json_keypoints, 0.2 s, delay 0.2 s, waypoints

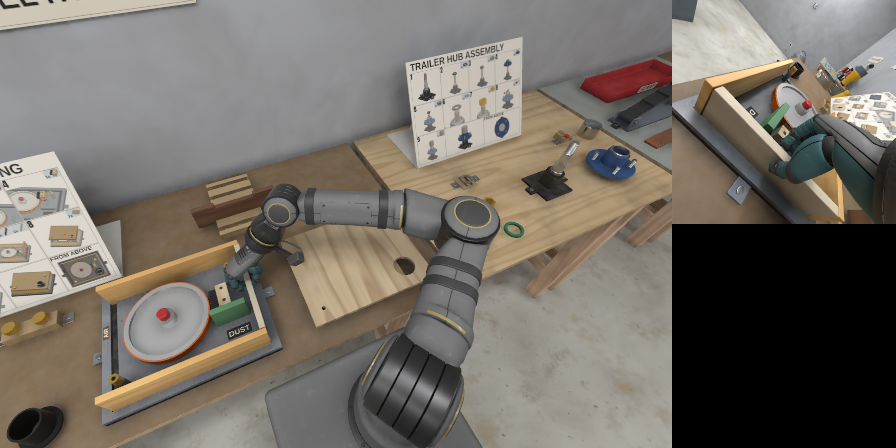R 392 157 863, 0 1 -100, -1 100 1, 7, tips 12 29 104, 17 49 105, 3 48 105. Base. Camera 9 127 1483, 57 -26 -78, -41 -91 0
{"arm": {"points": [392.2, 155.7, 983.3, 392.6, 143.1, 863.2, 392.2, 170.0, 863.4], "thumb": [12.0, 29.1, 104.2], "index": [17.2, 48.6, 104.7], "middle": [3.3, 48.5, 105.0]}, "base": [0.0, 0.0, 0.000]}

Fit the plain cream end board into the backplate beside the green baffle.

{"arm": {"points": [392.4, 154.7, 981.7, 392.9, 141.2, 861.6, 392.5, 170.8, 861.9], "thumb": [12.1, 27.3, 104.5], "index": [17.3, 50.4, 105.0], "middle": [3.1, 50.1, 105.0]}, "base": [0.0, -0.5, 0.000]}
